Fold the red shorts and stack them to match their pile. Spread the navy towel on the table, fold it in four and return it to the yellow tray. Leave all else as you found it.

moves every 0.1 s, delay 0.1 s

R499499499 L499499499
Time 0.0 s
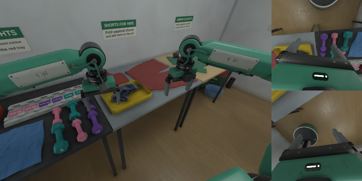C537 R552587363500600500595500531110e634545320 L469588339500600499405499469110e386546299 E482537

E507511
E525536
E546566
E561588
E562589
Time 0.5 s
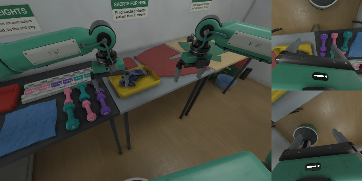C547 R566585358500600500598500519110e643542306 L481585344500600499402499481110e394543313 E488546

E547568
hold
hold
hold
hold
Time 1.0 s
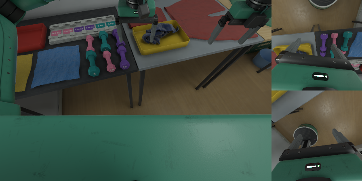C563 R589581346500600500600500500110e655538280 L503581349499600499400499500110e412539336 E500563

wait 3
B501499500
B503495501
B505489503
B508483504
R501500499 B511478505
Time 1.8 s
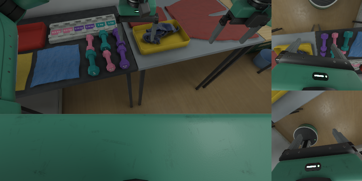C563 R590581346500600500600500500110e656538281 L503581349500600500400500501110e413539337 E500563

B514473506
B516469507
B519464508
B521459509
B523455510
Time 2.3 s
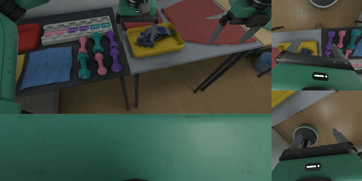C563 R590581346500600500600500499110e657538281 L503581349499600499400499501110e414539338 E500563

B525451511
R500499499 B527448512
B529444512
B530441513
B531439514
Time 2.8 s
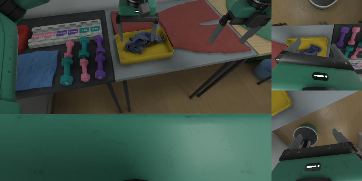C563 R590581346500600500600500499110e655538280 L503581349500600500400500501110e412539337 E500563

B532437514
B534435514
B534434515
B534434515
B534434515
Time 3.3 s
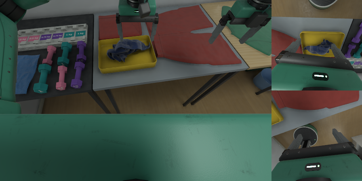C563 R590581346500600500600500499110e655538280 L503581349499600499400499501110e412539337 E500563

B535434515
B534434515
B534435515
B533437514
B532439513
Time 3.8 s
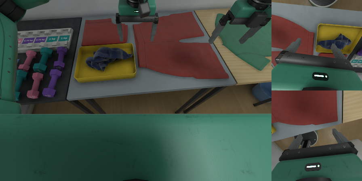C563 R590581346500600500600500500110e658538282 L503581349499600499400499501110e415539338 E500563

B530442513
B529444513
B527447512
B525450511
B523454510
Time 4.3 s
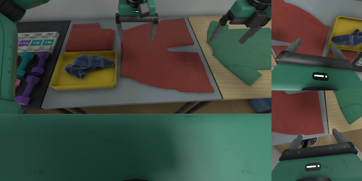C563 R589581346500600500600500500110e655538280 L503581349499600499400499501110e412539337 E500563

B521458509
B519463508
B517468508
B514473507
B511478505
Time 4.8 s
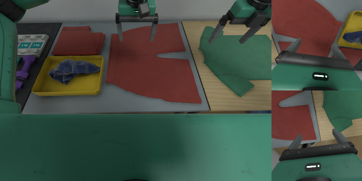C563 R589581346500600500600500499110e654538280 L503581349499600499400499501110e411539336 E500563

B509483504
L499499498 B506488502
hold
hold
hold
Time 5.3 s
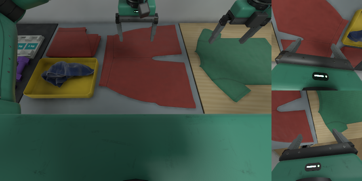C563 R589581346500600500600500499110e654538279 L503582349499600499400499501110e411539336 E500563

hold
hold
hold
hold
hold
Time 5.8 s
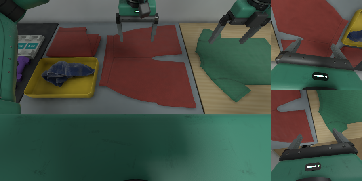C563 R590581346500600500600500499110e655538279 L503582349499600499400499501110e412539337 E500563

hold
hold
hold
E504492
E514469
E526441
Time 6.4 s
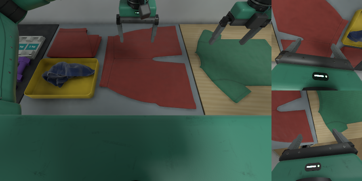C562 R591581345500600500600500499110e655538278 L504582349499600499400499501110e413539337 E500562

E533424
E530430
hold
hold
hold
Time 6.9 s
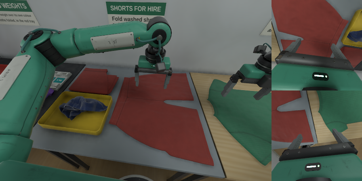C544 R604585329500600500599500485110e659543254 L519586344499600500401499515110e427544345 E508544

hold
hold
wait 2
R497499509501500500500 L495500506501500500500
R496500519503500500495 L492501514502500500495
R494501526503500499500 L489502520502500499500
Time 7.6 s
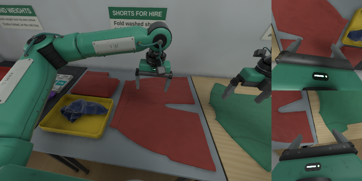C543 R605586329500600500599500485110e659543254 L519586345499600500401499515110e427544345 E509543

R494501530504500499496 L487502523502500499496
R494503533505500499500 L486503525503499499500
R494504535505499499496e490495524 L486504526503499500495
R494505539506499499500e488496527 L486506529504500500500
R493507542506500499495e486496529 L485508531504500499496
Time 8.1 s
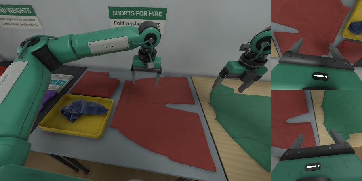C543 R602588346501600507599500485097e655541265 L513588358500600504401500515096e421546344 E509543

R492509544507500499500 L484509533504499499500
R492510546507500499495 L484510534504500499494
R493511547507500499500 L484512534505500499500
R493512548507500499495 L484514535505499499495
R493514548508499499500 L485514535505499499500
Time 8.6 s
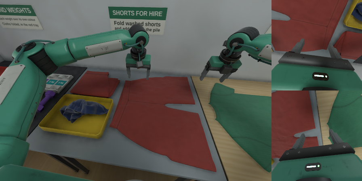C543 R599594373503598519599500485082e647541280 L505595378502599512401500514081e416549343 E509543

R494515547508499499495e480506529 L485514534505500500495
R494515547507500499500 L486516533504500500500
R494515545506500499495 L488517532503500499496
R495519543505500499500 L488518530503500499500
R495521541505500499496 L489520529503500500496
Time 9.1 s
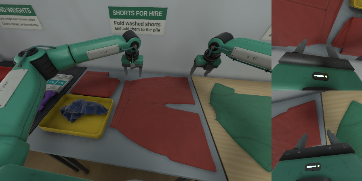C543 R596603398504595530599500486072e637544295 L498604396503598519401500514072e413554343 E509543

R496522539505500499500 L491522527
R496522536504500499497 L492522525502500500497
R497522533504500500500 L492522522502500499500
R497521530504500500497 L492520521503500499497
R498520526 L493519518
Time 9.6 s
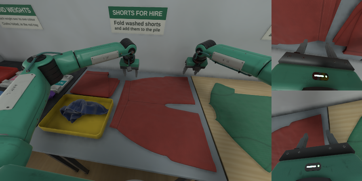C543 R594614416505593536599500487065e624552308 L494615409503598521401500514065e415561344 E509543

R498519523503500499500 L495518516502500500500
R498517520 L496516514
R499513516503500500500 L497513511
R499507509502500500500 L498507506501500500500
R500501502501501500497 L499501501501500500497
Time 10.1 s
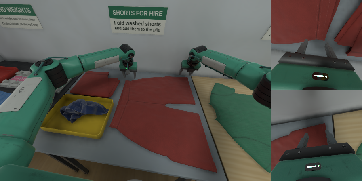C543 R593625429505591540599500487062e613560315 L491625418503597524401500514062e418565344 E509543

R499498498500500500497 L500498498
hold
hold
hold
R500499499
hold
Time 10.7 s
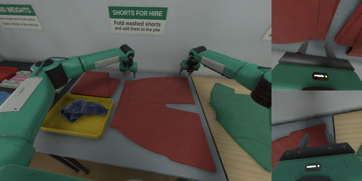C543 R593625429505591540599500487059e612561316 L491625418503597524401500514059e418566344 E509543

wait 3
R500498498
R500497497 L499498498
hold
R499498498
hold
R499499499 L500499499
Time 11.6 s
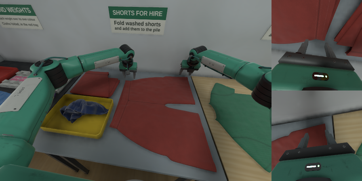C543 R593624429505591540599500487059e612561316 L491625418503597524401500514059e418566344 E509543

R500500499 L500500499
R500503500 L501503499
R499506501 L501506499
R499508502 L501508499
R500509502 L501509499
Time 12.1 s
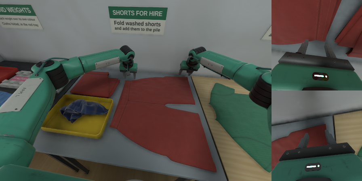C543 R593626430505591540599500487059e611562316 L492626418503597524401500514059e418566344 E509543

R499510502 L501510499
R499510502 L501511500
R499511503 L502511500
R500511503 L502511499
R500510502 L502510499
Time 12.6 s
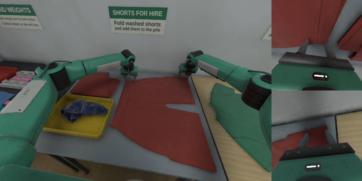C543 R593633432505592540599500487059e608565318 L493633418503597524401500514059e419569344 E509543

R500507501 L501508499
R500506501 L501506499
R500504500 L500504499
R499501499
hold
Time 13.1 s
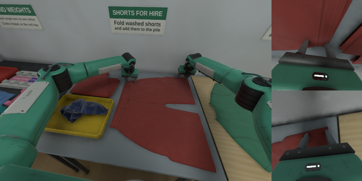C543 R593637433505591540599500487059e605569319 L493637418503597524401500514059e420572344 E509543

hold
hold
R500500498 L500501499
R500501498 L500502499
hold
R499500499
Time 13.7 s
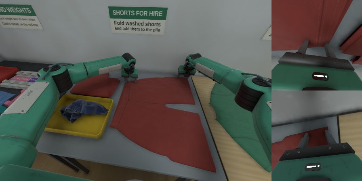C543 R593637433505591540599500487059e605569319 L493637418503597525401500514059e421572344 E509543

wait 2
R500501498 L500502499
R500502498 L500504499
hold
R499502499
hold
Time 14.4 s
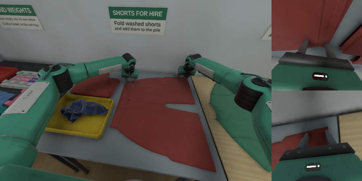C543 R593637434505591540599500487059e604569320 L493638419503597525401500514059e421572345 E509543

hold
R498501499500500500494 L501502499500500499494
R497500499500500500490 L503502499500500499490
R496500499500500500490 L504502499500500500492
R496500499500500500490 L504501499499500500490
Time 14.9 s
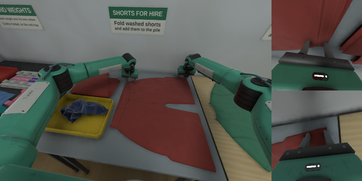C543 R592637434506591540599500487049e604569320 L494638419503597525401500514049e421572345 E509543

R496500499 L504501498
R496500499500500500494 L503502498500500499493
R496500499 L504501498
R496500499500500500493 L504501499500500500493
R496501499 L504502499
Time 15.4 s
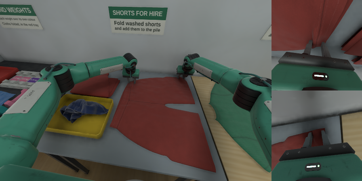C543 R590637434506591540599500486033e603569320 L496637418503597525401500514032e422572345 E509543

R497500499500500500493 L504502499500500500493
R496500499 L504502498
R497500499500500500493 L503502498500500499493
R496500499 L504501498
R496500499500500500495 L503502499500499500495
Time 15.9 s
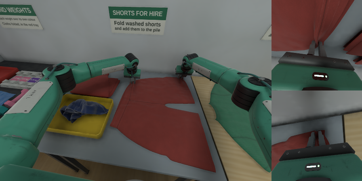C543 R588637434506591540599500487013e602569321 L497638418503597525401499514013e424572345 E509543

R496500499 L504502499
R497501499500500500495 L504502499
R496501500 L504502499
R496500499 L504502498
R497500499
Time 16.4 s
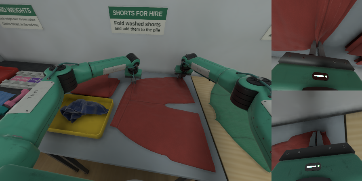C543 R587637434506591540599500486003e601569321 L499637418503597525401499513007e426572346 E509543

hold
hold
hold
hold
R499490494 L500494496
R498480489 L500487493501501499500
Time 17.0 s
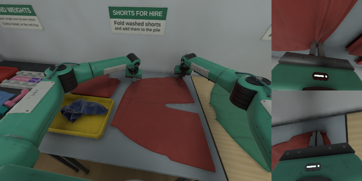C543 R586637434506591540599500486003e601569321 L500637418503597525401499513007e426572346 E509543

R498475485501500500500 L499483491501500499495
R498474484 L498483490501500500500
R498473482501500500500 L498483488502500500500
R497472480e518479489 L498483487
R496471477501500500500 L498481486502500500500
